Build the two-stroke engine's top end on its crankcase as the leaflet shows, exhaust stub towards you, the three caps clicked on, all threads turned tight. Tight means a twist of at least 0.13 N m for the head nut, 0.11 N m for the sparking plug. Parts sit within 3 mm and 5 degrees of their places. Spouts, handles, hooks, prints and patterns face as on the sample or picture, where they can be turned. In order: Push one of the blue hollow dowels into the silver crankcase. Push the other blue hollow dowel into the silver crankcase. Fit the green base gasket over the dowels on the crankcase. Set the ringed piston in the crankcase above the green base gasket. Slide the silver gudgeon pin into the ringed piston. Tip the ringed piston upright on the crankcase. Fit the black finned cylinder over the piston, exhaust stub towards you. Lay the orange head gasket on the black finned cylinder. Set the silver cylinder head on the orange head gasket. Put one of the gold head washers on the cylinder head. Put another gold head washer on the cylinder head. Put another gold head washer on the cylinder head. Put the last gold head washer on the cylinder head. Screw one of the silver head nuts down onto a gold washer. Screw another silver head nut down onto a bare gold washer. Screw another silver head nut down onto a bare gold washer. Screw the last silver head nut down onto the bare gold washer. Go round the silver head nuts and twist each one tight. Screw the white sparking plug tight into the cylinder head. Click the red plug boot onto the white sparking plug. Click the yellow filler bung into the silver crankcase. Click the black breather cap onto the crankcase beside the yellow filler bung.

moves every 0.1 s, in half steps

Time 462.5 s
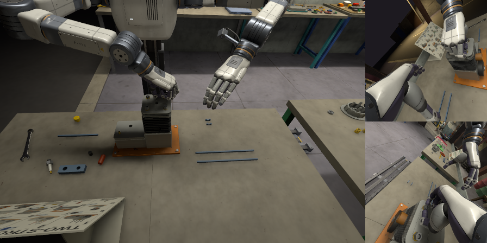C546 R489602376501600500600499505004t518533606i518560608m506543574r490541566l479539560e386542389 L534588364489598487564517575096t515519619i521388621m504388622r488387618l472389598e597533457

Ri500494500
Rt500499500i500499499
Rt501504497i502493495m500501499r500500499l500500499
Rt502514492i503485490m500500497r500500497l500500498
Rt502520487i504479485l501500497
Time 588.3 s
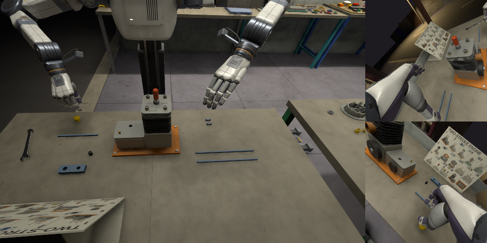C546 R392629393510599506533503406023t515520625i515573626m506544574r490540566l478539560e322562472 L534588364489598487564517575096t515519619i521388621m504388622r488387618l472389598e597533457

R435574522488514518500
R452574518493510515500
R474548509496506509500
hold
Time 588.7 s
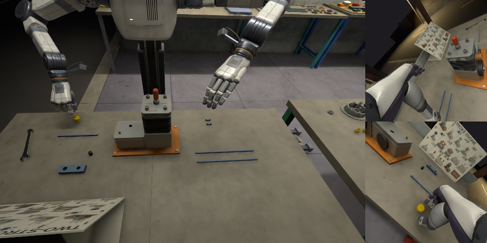C546 R381642396500600500526500403023t515520625i515573626m506544574r490540566l478539560e325569482 L534588364489598487564517575096t515519619i521388621m504388622r488387618l472389598e597533457

hold
hold
hold
hold
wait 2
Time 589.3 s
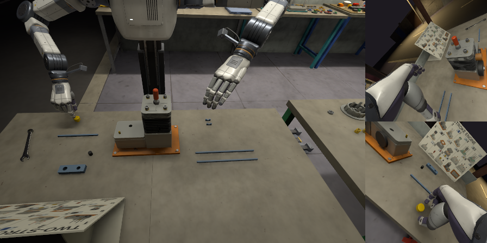C546 R381643396500600500525500403023t515520625i515573626m506544574r490540566l478539560e326570483 L534588364489598487564517575096t515519619i521388621m504388622r488387618l472389598e597533457

hold
R504510491
R506520481
R505524483
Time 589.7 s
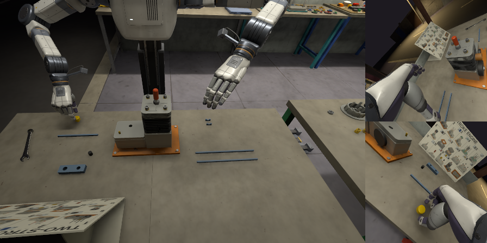C546 R381645395500600500525500403023t515520625i515573626m506544574r490540566l478539560e327572481 L534588364489598487564517575096t515519619i521388621m504388622r488387618l472389598e597533457

R502524490
R500522498
R500520500
hold
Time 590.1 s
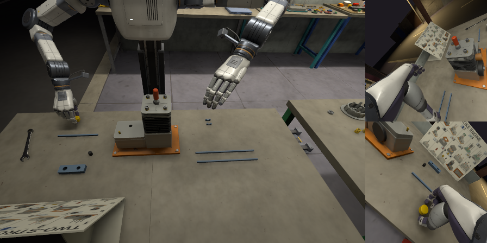C546 R382649394500600500525500403023t515520625i515573626m506544574r490540566l478539560e328576481 L534588364489598487564517575096t515519619i521388621m504388622r488387618l472389598e597533457

R500504500
hold
hold
Rt500507500i500494500
hold
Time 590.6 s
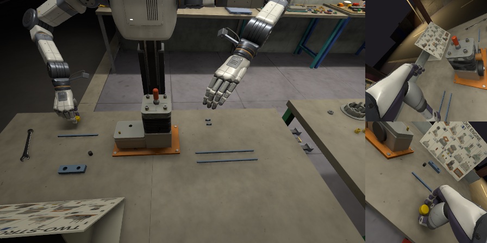C546 R382650394500600500525500403018t515523625i515570626m506544574r490540566l478539560e329577481 L534588364489598487564517575096t515519619i521388621m504388622r488387618l472389598e597533457

Rt500507500i500494500
Rt500506500i500494500
Rt500505500i500494500
Rt500501499i500497499
Rt501506498i501494498m500500499l501500499
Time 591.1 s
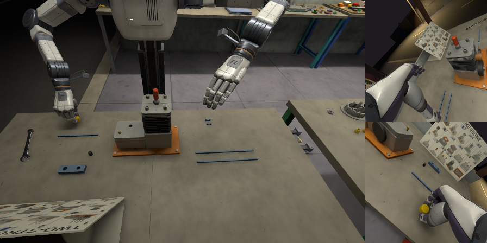C546 R382650393500600500525500403012t515528625i515566626m506544574r490540566l478539560e329577481 L534588364489598487564517575096t515519619i521388621m504388622r488387618l472389598e597533457

Rt501510497i502490497m500500497r500500497l501500497
Rt501513497i502489497
Rt501512497m500500497r500500497l501500497
Ri501489497m500500497r500500497l501500497
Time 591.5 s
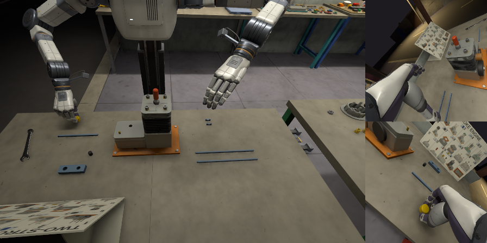C546 R382650394500600500525500403010t515529624i516565625m506544571r490540563l479539557e329577481 L534588364489598487564517575096t515519619i521388621m504388622r488387618l472389598e597533457

Rm500500497r500500497
Rm500500497r500500497l500500498
R500496500m500500497r500500497l500500498
R504478499
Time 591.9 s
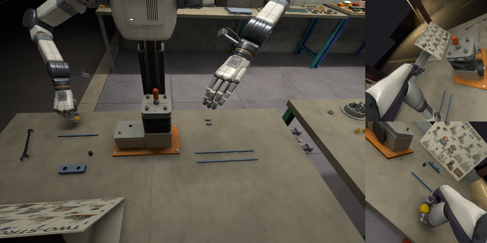C546 R382650393500600500525500403010t515529624i515565625m506544567r491540559l479539554e329576481 L534588364489598487564517575096t515519619i521388621m504388622r488387618l472389598e597533457

R515460495500496500500m500500497r499501498l500501498
R546454484500490500500
R576458473500486500500
R593460469500484498500m500501498r500502499l500501499
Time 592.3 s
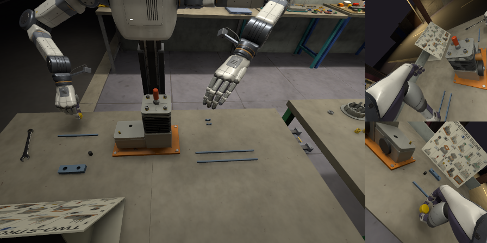C546 R388642391500600499530500404010t515529624i515565625m507544564r490540557l479540552e329578475 L534588364489598487564517575096t515519619i521388621m504388622r488387618l472389598e597533457

R598460467500482498500
R597460469502480500500
R597460469500480500500
R595460469500482500500
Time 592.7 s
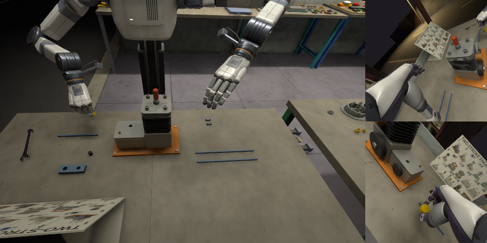C546 R411633384500600500544500410011t515529624i515565625m507545562r490542556l478541551e338591461 L534588364489598487564517575096t515519619i521388621m504388622r488387618l472389598e597533457

R595462469500482500500
R595462469500482500500
R593462469500482498500
R593460469500482498500
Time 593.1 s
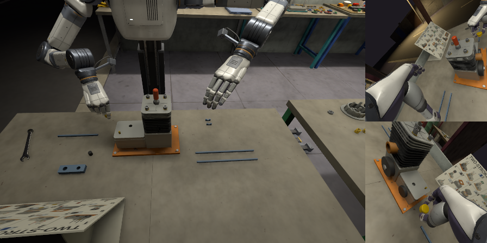C546 R431625377500600500555500417011t515529624i515565625m507545562r490542556l478541551e353600444 L534588364489598487564517575096t515519619i521388621m504388622r488387618l472389598e597533457

R595462469500482500500
R593472470498480500500
R584490473498480498500
R552526483500484498500
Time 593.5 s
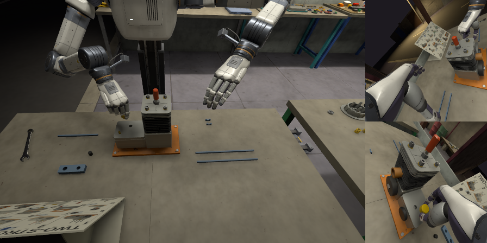C546 R450619371500600500566500425011t515529624i515565625m507545562r490542556l478541551e369602429 L534588364489598487564517575096t515519619i521388621m504388622r488387618l472389598e597533457

R520554493500490500500
R500546500500494500500
R496518501
hold
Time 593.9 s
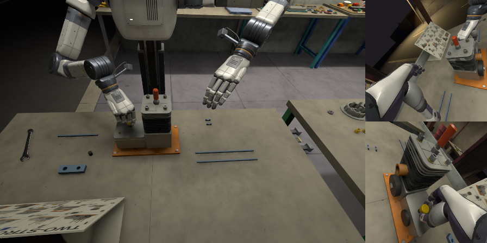C546 R453627370500600500571500429011t515529624i515565625m507545562r490542556l478541551e370604430 L534588364489598487564517575096t515519619i521388621m504388622r488387618l472389598e597533457

R500500500
hold
R500506502498500498500
R498510502496500497500
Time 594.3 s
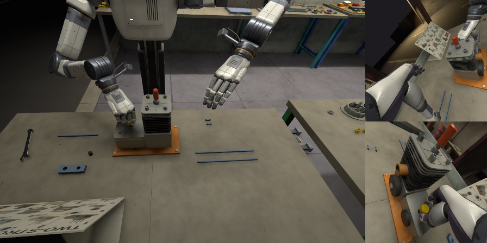C546 R453627370501600500570499429011t515529624i515565625m507545562r490542556l478541551e370604431 L534588364489598487564517575096t515519619i521388621m504388622r488387618l472389598e597533457

R498512502496500497500
R498514500
R500514500
R500514500
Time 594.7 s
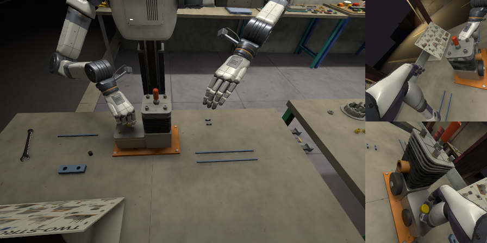C546 R453630370502600498570498429011t515529624i515565625m507545562r490542556l478541551e369605433 L534588364489598487564517575096t515519619i521388621m504388622r488387618l472389598e597533457

R500514500
R500512500
R500512500
hold
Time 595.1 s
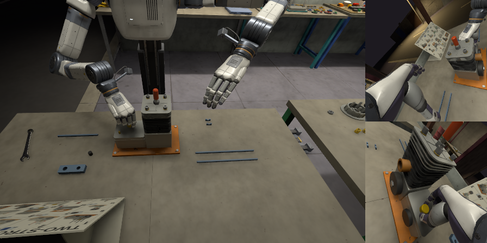C546 R453631370502600498570497429011t515529624i515565625m507545562r490542556l478541551e369605433 L534588364489598486564518575096t515519619i521388621m504388622r488387618l472389598e597533457

hold
Rt501506499i501494499
Rt500501500i500501500
Rt500498500i500502500
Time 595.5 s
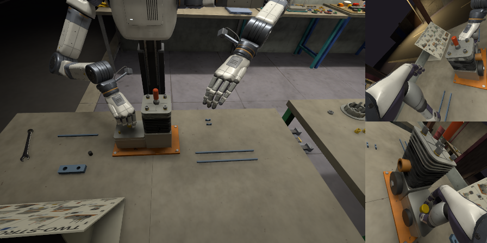C546 R453631370502600498570498429012t515529624i515566626m507545562r490542556l478541551e369605433 L534588364489598487564517575096t515519619i521388621m504388622r488387618l472389598e597533457

Rt500495500i500504500
Rt500492500i500505499m500499503r500499502l500499501
Rt500492501i500506500m500499507r500497503l501497503
Rt500491501i500505500m500498507r500499506l500499505
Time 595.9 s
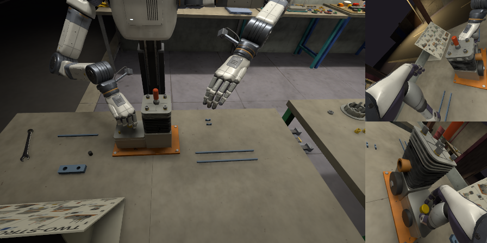C546 R453631370502600498570497429016t515527623i515572625m507544567r490540559l479539553e369605433 L534588364489598487564517575096t515519619i521388621m504388622r488387618l472389598e597533457

Rt500490501i500501500m500500506r500500504l500499504
Ri500499500m500500505r500499503
Rt501490502r500500502l501500502
Rr500500502
Rt500499501i500497500r500501503l501500503
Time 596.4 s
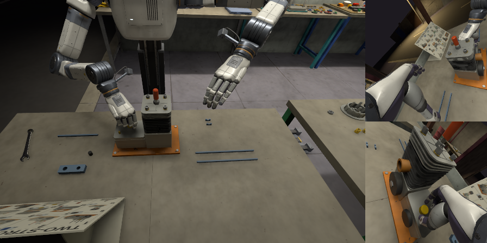C546 R453631370502600498570497429020t515523624i515572625m507543573r490540564l479539557e369605433 L534588364489598487564517575096t515519619i521388621m504388622r488387618l472389598e597533457

Rt500497501i500499500m500500501r500500502l500500502
R497498504
R497474504t500496501
R490462508i500501500
